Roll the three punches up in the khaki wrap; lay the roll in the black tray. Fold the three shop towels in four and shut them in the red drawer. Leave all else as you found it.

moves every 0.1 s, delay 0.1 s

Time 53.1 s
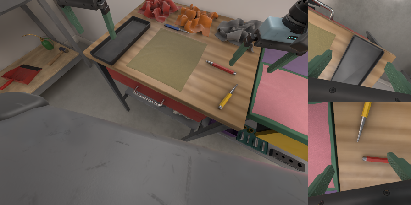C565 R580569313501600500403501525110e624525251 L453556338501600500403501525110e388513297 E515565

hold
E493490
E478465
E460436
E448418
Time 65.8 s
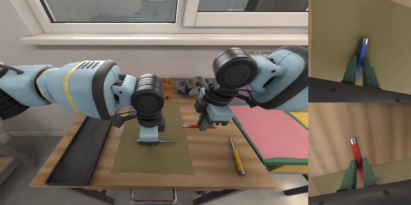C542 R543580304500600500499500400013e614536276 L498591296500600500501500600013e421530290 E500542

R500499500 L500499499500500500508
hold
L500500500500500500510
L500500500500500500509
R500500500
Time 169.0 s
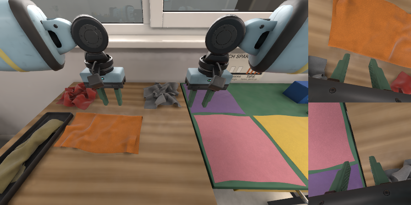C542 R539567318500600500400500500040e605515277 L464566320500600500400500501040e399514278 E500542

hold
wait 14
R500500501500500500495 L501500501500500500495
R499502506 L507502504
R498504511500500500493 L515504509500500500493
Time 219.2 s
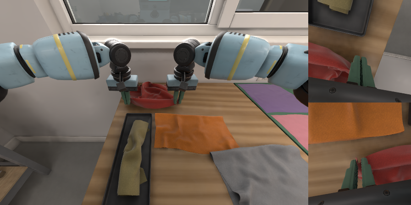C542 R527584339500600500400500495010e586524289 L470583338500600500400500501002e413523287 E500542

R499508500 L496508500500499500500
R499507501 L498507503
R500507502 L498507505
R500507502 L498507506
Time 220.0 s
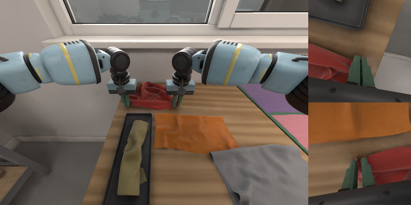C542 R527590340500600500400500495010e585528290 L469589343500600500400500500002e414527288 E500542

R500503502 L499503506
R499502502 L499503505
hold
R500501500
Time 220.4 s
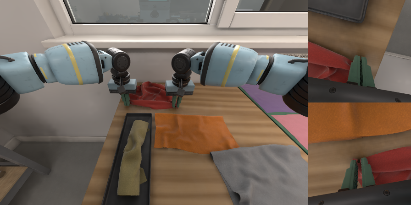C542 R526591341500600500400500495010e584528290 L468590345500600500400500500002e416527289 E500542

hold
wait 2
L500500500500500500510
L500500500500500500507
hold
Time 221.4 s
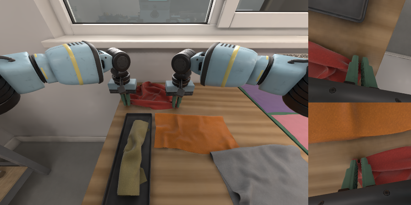C542 R526591341500600500400500495010e584528290 L468590345500600500400500500017e416527289 E500542

L501497499
L502494497500500500508
L504492495
L505491494500500500505
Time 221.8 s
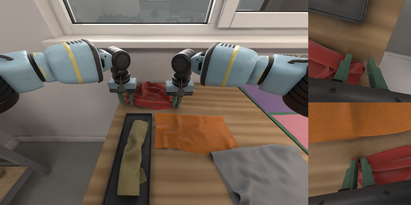C542 R526591341500600500400500495010e584528290 L469588344500600500400500500035e415526288 E500542

L505491494
L504492494
L502495497
hold
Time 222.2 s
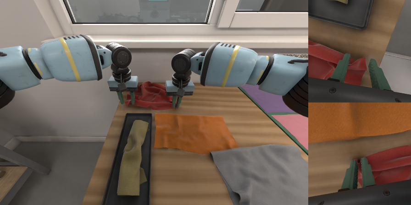C542 R526591341500600500400500495010e584528290 L471584342500600500400500500040e415524288 E500542

L500500500
hold
hold
L500500500500503500500
L499499501500507500500
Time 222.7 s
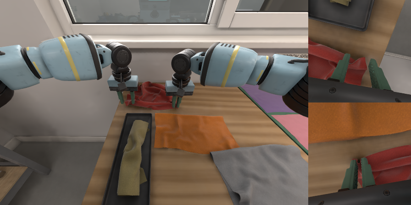C542 R526591341500600500400500495010e584528290 L471584341500600500400500502040e415524288 E500542

L499498502500510500500
L499498502500511500503
L499498501500513500500
L498497502500514500500
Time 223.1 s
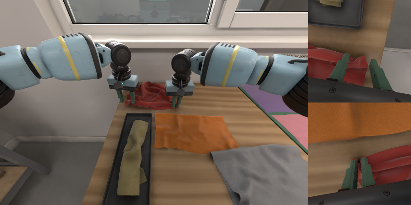C542 R526591341500600500400500495010e584528290 L470583342500600500402500519043e415525288 E500542

L498496502500515500500
L498497503499515500500e501498500
L498497503499516500500
L499497502500517500503
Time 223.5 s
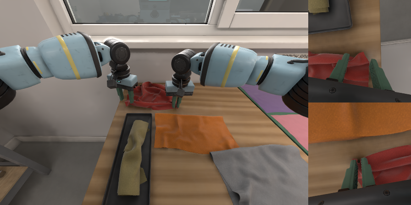C542 R526592341500600500400500495010e584529290 L470582344500600500409500542043e415525288 E500542

L499498502500517500500
L499498502500516500500
L499498502500516500500
L499499502500516500500
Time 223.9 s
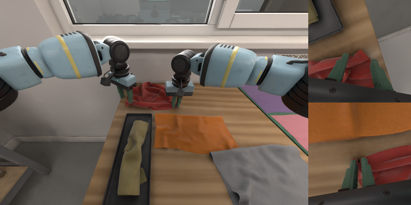C542 R526592341500600500400500495010e584529290 L469581344500600500422500563046e415526288 E500542

L499500502500515500500
L499500502500515500500e501498501
Re500499500 L500500502500517500500
L500500501500518500503
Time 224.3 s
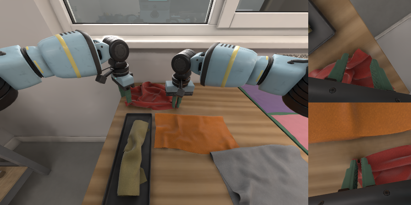C542 R526591341500600500400500495010e584528290 L469581345500600500440500580046e416525288 E500542

L500500502500518500500
L499502502500519500500
L500501502500519500500
L500501501500518500500
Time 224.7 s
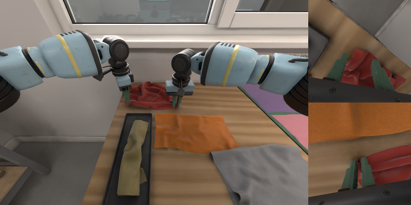C542 R526591341500600500400500495010e584528290 L469581346500600500468500595049e416527289 E500542

L500501501500517500500
L499502502500516500500
L499502502500514500500
L500502501500512500500
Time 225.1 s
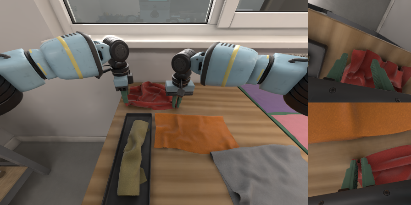C542 R526591341500600500400500495010e584528290 L468582346500600500489500599049e416528289 E500542

L500502501500510500500
L500502501500507500500e502499501
L500503500
L500503500500501500500
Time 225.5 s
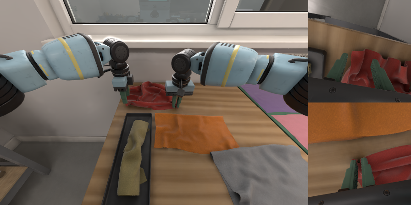C542 R526591341500600500400500495010e584528290 L468583347500600500500500600049e416528289 E500542

L500506500
L500508500
L500509500
L499509500
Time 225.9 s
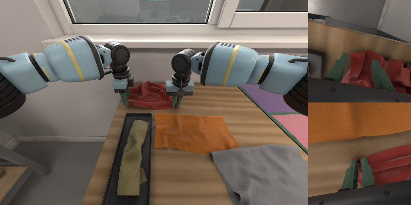C542 R526591341500600500400500495010e584528290 L468586347500600500500500600049e416530289 E500542

L500510500
L500510500
L500508500
L500506500
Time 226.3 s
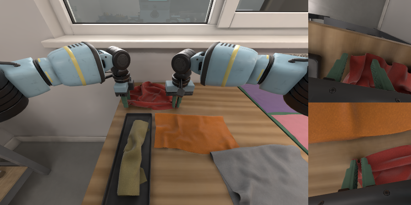C542 R526591341500600500400500495010e584528290 L468590347500600500500500600049e416532289 E500542

hold
L500501500
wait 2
L500500500500500500495
hold
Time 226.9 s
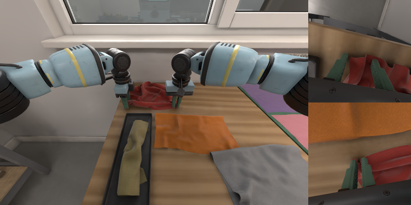C542 R526591341500600500400500495010e584528290 L468591347500600500500500600049e416533290 E500542

hold
hold
L500500500500500500491
hold
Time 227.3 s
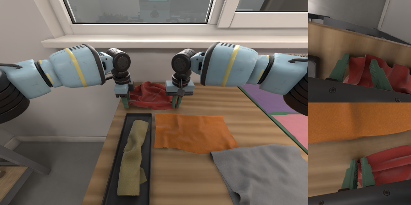C542 R526591341500600500400500495010e584528290 L468591347500600500500500600035e416533290 E500542

hold
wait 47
L500500500500500500490
hold
L500500500500500500495
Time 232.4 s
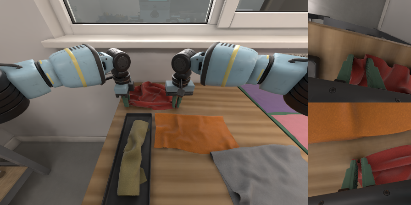C542 R526591341500600500400500495010e584528290 L468591347500600500500500600025e416533290 E500542

hold
hold
hold
L500500500500500500490
L500500500500500500490
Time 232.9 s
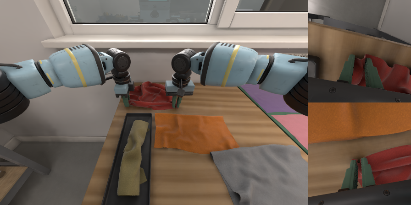C542 R526591341500600500400500495010e584528290 L468591347500600500500500600012e416533289 E500542

hold
hold
L500500500500500500494
L500500500500500500494
L500500500500500500503
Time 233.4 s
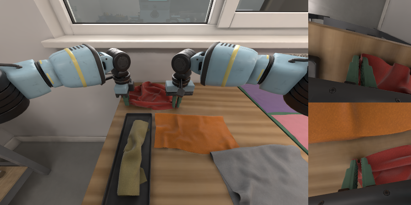C542 R526591341500600500400500495010e584528290 L468591347500600500500500600004e416533289 E500542

hold
L500500500500500500495
hold
hold
hold
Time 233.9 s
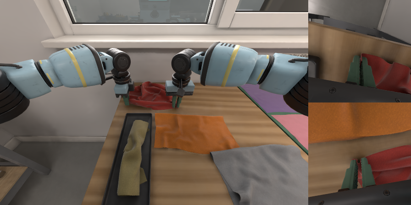C542 R526591341500600500400500495010e584528290 L468591347500600500500500600003e416533289 E500542

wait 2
R500494500 L500496500
R500487500 L500492500
R501482501500501500500 L501488499
R501481501 L501487499e501491499
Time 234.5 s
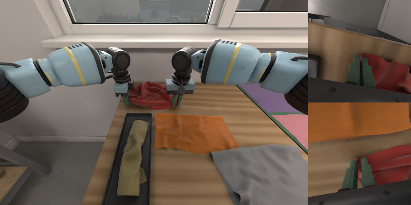C542 R526586341500600500400500495010e584526290 L468587347500600500500500600003e416531289 E500542

R500479500500501500500e498488498 L501486499e502488499
R500478499e498486497 L500484499e502490499
R501476500500501500500 L500482499
R501477500 L501482499
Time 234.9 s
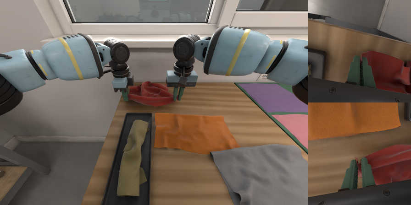C542 R527577341500600500400500497010e583521288 L469580346500600500500500600003e416527289 E500542

R501475500 L501480498
R500473499 L501478498
R500472498 L501476497
R501471498 L501475497
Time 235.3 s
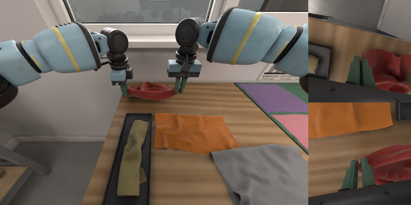C542 R527566341500600500400500497010e582516287 L469572345500600501500499600003e417523288 E500542

R501471499e494485496 L501475497
R501470499500501500500e494484495 L501474497
R501471498e494486496 L501474497
R501472498e494487496 L501474497
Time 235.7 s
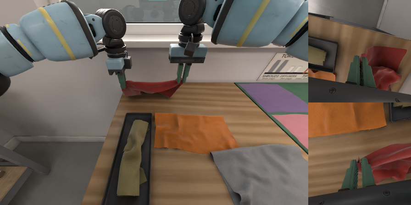C542 R527553340500600500400500498010e580509285 L469561344500600500500500600003e418517287 E500542

R501472498 L501475496
R501473498 L501476496e505487497
R501474498 L501476495e505485496
R501474497500501500500 L501476495
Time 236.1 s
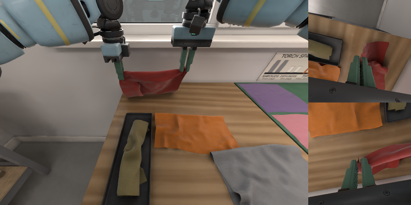C542 R528540339500600500400500498010e577505283 L470549342500600500500500600003e420512285 E500542

R501473495 L501475494
R501473494 L502475493
R502472494 L501475492
R502473493 L501475492
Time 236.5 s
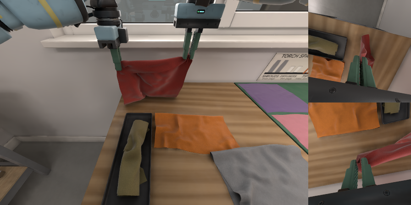C542 R528529337500600500400500499010e575500281 L470539339500600500500500600003e422507283 E500542

R501474493500501500500 L501475492
R501476493e492487493 L501477492
R501478494 L501480492
R501481494 L501482493
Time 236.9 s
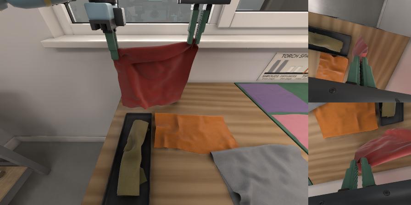C542 R529518335500600500400500500010e571495278 L471529336500600500500500600003e423502281 E500542

R501485495 L501485495e504490495
R501488497 L501489496
R500493498 L500494498
hold
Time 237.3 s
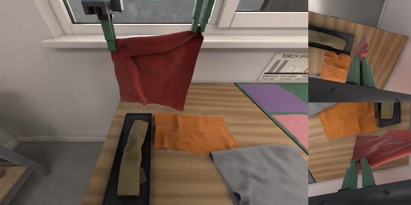C542 R529512333500600500400500500010e569493277 L471523334500600500500500600003e425499280 E500542

L500500500
hold
hold
hold
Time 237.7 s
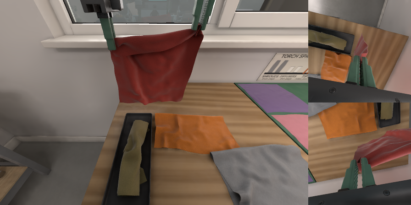C542 R529512333500600500400500500010e569493277 L471523334500600500500500600003e425499280 E500542

hold
hold
hold
hold
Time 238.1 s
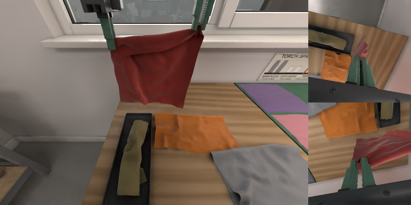C542 R529512333500600500400500500010e569493277 L471523334500600500500500600003e425499280 E500542

hold
hold
hold
hold
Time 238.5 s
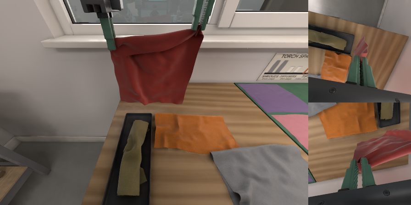C542 R529512333500600500400500500010e569493277 L471523334500600500500500600003e425499280 E500542

hold
hold
hold
hold
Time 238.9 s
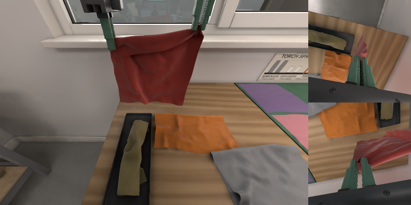C542 R529512333500600500400500500010e569493277 L471523334500600500500500600003e425499280 E500542

hold
hold
hold
hold
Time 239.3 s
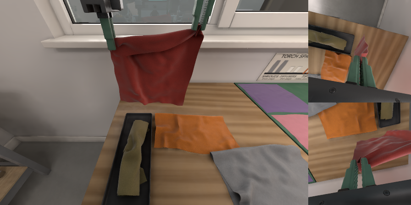C542 R529512333500600500400500500010e569493277 L471523334500600500500500600003e425499280 E500542

hold
hold
hold
hold
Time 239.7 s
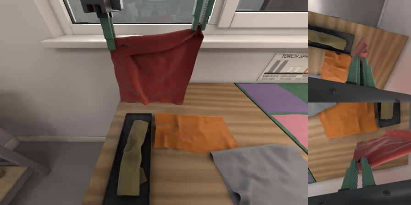C542 R529512333500600500400500500010e569493277 L471523334500600500500500600003e425499280 E500542

hold
hold
hold
hold
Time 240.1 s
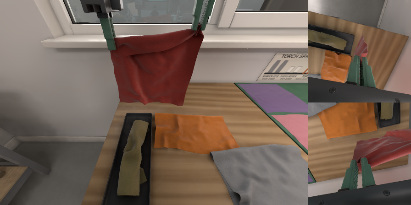C542 R529512333500600500400500500010e569493277 L471523334500600500500500600003e425499280 E500542

hold
hold
hold
R502503499 L501503500
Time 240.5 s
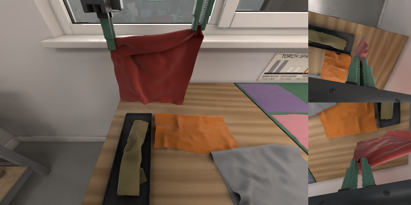C542 R529512333500600500400500500010e569493277 L471523334500600500500500600003e425499280 E500542

R503507499 L503507499
R505509499 L505509498
R505510498 L505510497
R505512498e514502499 L505512498
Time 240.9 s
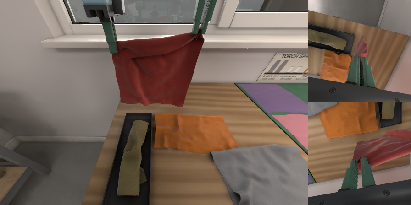C542 R531515332500600500400500500010e574494278 L473526333500600501500499600003e423501281 E500542

R505514500e513502498 L505514500
R506515506501500500500e509505502 L506515506
R507516514502500500500 L506516513502500500500
R506519522503500500500 L506519522503500500500
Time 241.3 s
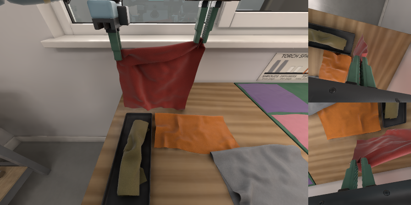C542 R533521334500600501400500500010e579496278 L475532334500600501500499600003e424504283 E500542

R506522528504501500500 L505522528505500500500
R504524532506500500500 L504524531506500500500e510510505
R503526535508500500500 L502525532508500500500
R502528536510500500500 L501526533510500500500
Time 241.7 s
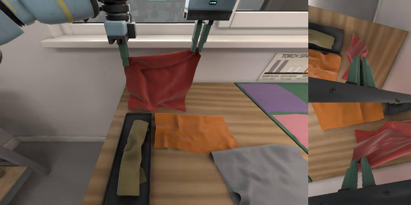C542 R535531346500600508400500500010e577502282 L477542346500600508500492600003e429509285 E500542

R501530536511500500500 L501529533511500500500
R501532534511500500500e502513506 L501530531511500500500
R500533532511500500500 L500530528511500500500
R500534529511500500500 L500530525511500500500
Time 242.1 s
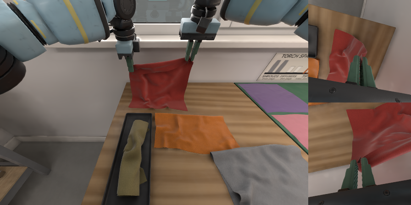C542 R536545361500597523400500500010e577509285 L478554360500597523500477597003e430516288 E500542

R500536527511500500500 L499531524511500500500
R500539525510500500500 L500532522510501500500e497515505
R500541523509500500500 L500533521508500500500e499515503
R501543522508500500500 L500534519508500500500e501517504
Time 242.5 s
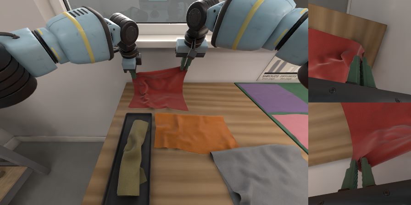C542 R536561372500593537400500500010e579518288 L477568370500593537500463593003e429523290 E500542

R501542520507500500500 L500533518507500500500e502518504
R500538517505500500500 L500528515506500500500e502516503
R499528513504500500500 L500521511505500500500e501512502
R500515506503501500500 L500510506
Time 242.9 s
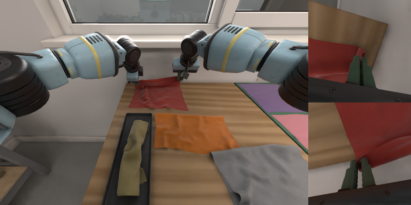C542 R536578381500589545400500500010e577527291 L477581378500589546500454589003e430530292 E500542

R500504501 L500503501
hold
hold
hold
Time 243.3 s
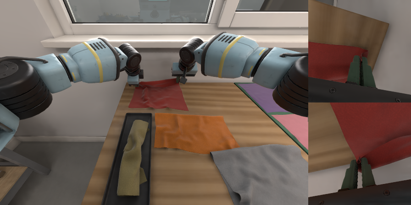C542 R536581382500588547400500500010e578527291 L478583378500588547500453588003e430530292 E500542

hold
R500500500500500500510 L500499500500500500510
L500499500500500500508
R500500500500500500491
R500501500500500500492
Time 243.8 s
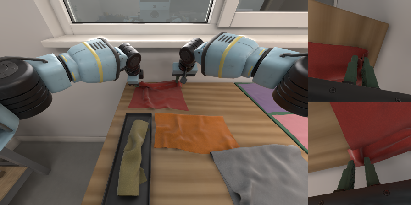C542 R536581382500588547400500500019e578527291 L477583378500588547500453588011e430530292 E500542

hold
R500500500
R500500500500500500516 L500500500500500500516
hold
